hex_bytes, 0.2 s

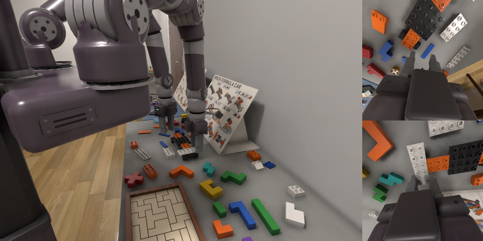R 50 397 714, 0 100 -1, -32 1 95, 31. L -75 370 839, 0 100 0, -66 0 -76, 39. Base. Camera 447, -1 37 93, 100 3 0

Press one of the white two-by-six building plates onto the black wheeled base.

80B7F680E800800800FFF800800800800800800969800800800
